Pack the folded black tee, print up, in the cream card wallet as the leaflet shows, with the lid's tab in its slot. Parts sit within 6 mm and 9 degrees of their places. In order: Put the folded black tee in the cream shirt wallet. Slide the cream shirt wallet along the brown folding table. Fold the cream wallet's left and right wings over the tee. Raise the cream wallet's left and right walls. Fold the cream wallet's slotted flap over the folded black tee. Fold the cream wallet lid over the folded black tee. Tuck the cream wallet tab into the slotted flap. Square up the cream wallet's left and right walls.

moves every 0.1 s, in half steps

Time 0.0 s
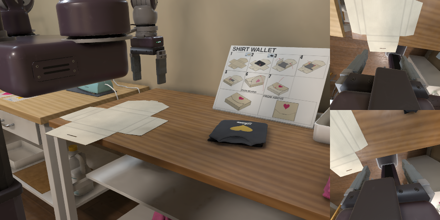C517 R489544475500600500574500433094e482424445 L432522526500600500574500433094e415410487

R500498498 L500498498
B505499498
B517496492
B531493485
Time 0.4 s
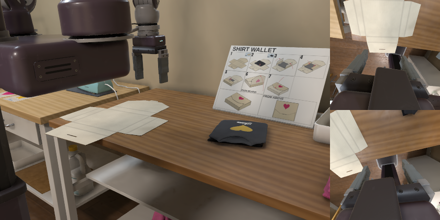C517 R492543476501600500573500432094e485425446 L436522527501600500573500432094e418410489

B542491480
B545490479
B540491481
B528494487
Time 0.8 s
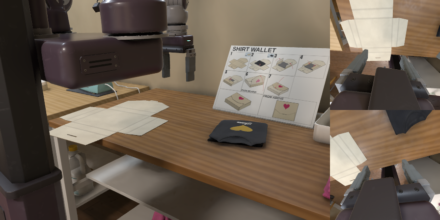C517 R514544484499600499569500428094e501425453 L460523538499600499569500428094e437410500

hold
hold
hold
hold
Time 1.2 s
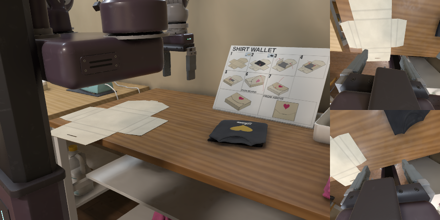C517 R512543482501600500569500428094e503424454 L459522537500600500569500428094e440409501

R509504504
L511502504
hold
hold
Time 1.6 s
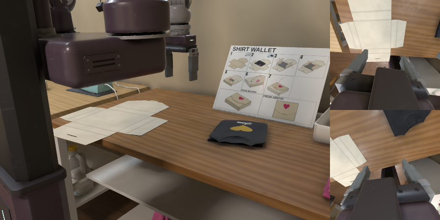C517 R514544484500600500569500428094e504425454 L461523538500600499569500428094e440410501

hold
hold
hold
R502504500 L502504500
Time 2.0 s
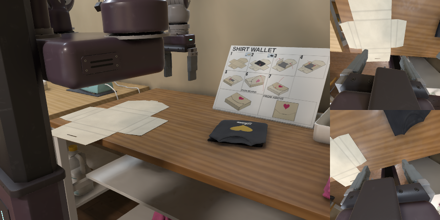C517 R513544483500600500569500428094e504425454 L460523538500600500569500428094e440410501

R502516498e500516500 L502514498e500516500
R499532496e500532500 L499530496e500534498
R497544496e500546502 L497544496e500546502
R498550498e501550506 L500550498e504548507
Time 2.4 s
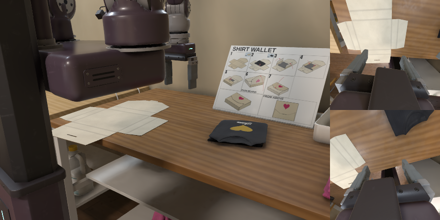C517 R513552483500600500569500428094e504431455 L460530538500600499569500428094e440416502

R500546498e501548504 L500546498e503546505
R502544498e500544500 L500542498e500542502
R500540498e500542500 L500540498e500542500
R499540496e500542500 L499540496e500542498
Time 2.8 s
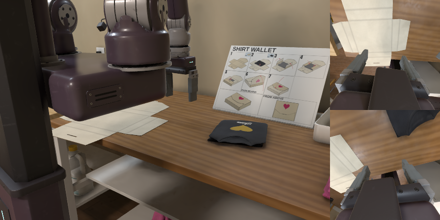C517 R513561483500600500569500428094e504440455 L460540538500600500569500428094e441425502

R499540496e500542498 L499538496e500542498
R500536498e499540496 L500536498e497540496
R500524498e498530492 L500526498e496536493
R500510498
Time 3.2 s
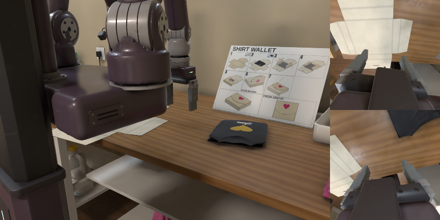C517 R513568483500600500569500428094e504448454 L460547538500600500569500428094e440433502

hold
hold
hold
hold
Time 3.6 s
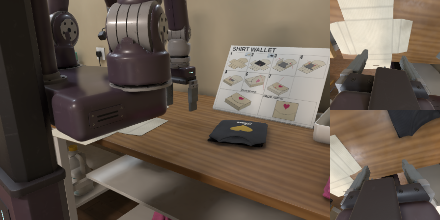C517 R513568483500600500569500428094e504449454 L460546538500600500569500428094e440434501

R544508495500468500477 L540520478500518500477
R586516493500438500460 L581538457500536500460
R611520492500424500460 L604548448500546500460
R611520492502422500463 L606548448500546500466
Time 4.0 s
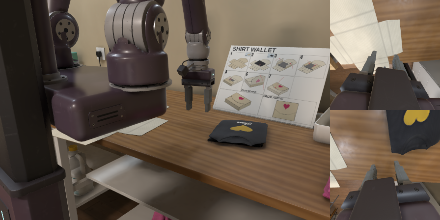C517 R530571482499600500593501463037e513452454 L476554530499600500549500413034e450438502

R609520492502420498500 L602550449500546498500
R606520491500420498476 L600548449499546496476
R607520493500422498500 L600548449499546496500
R609520492502422498500 L602548449499546496500
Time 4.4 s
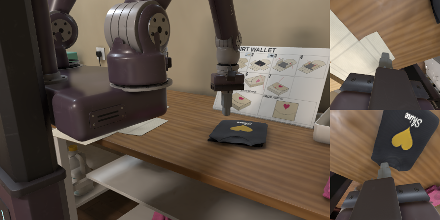C517 R553576481499600500598501519000e527459453 L497565521499600500518500402000e466447501

R609520492502422498500 L602550449500546498500
R609520492499422496500 L602550449500546498500
R607520493499422496500 L600548449499546496500
R607520495502422498500 L600548449499546496500
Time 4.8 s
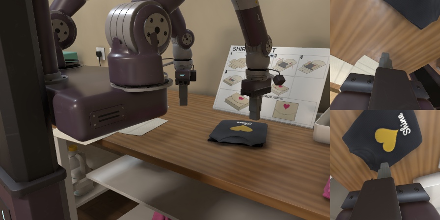C517 R576580480499600500573501568000e540469451 L519575510499600500485500401000e482459496

R607520495502422498500 L600548449499546496500
R599518494502426498500 L595544454499542496500
R562512496502452498500 L559528470500526498500
R522502498 L522510487
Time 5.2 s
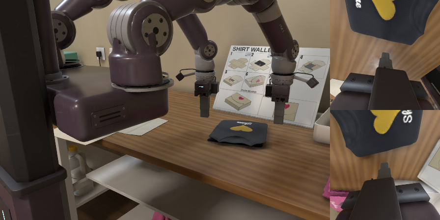C517 R593584479499600500539500592000e549481448 L535583503498600500462499407000e492472491

R500496500 L500498498499502496500
hold
R498498500500500498500 L498498500
hold
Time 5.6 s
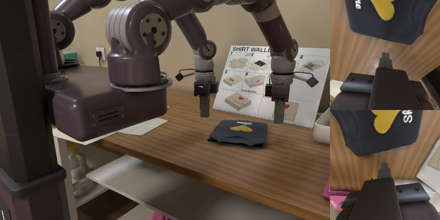C517 R592583479500600500538500592000e549481448 L534583503500600500462500408000e492472491

R498504500 L500504500
R495520503 L500520500
R493540504 L502540502
R493552506 L504552501
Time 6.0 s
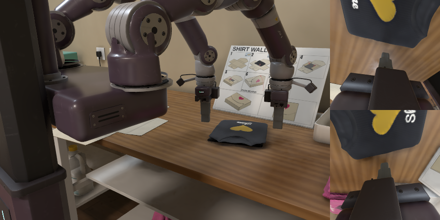C517 R592589479500600500538500592000e550484449 L535589503500600500462500407000e494476491

R495552505 L506552501
R493536504 L504536499
R490520502 L504520497
R489510504 L503512495
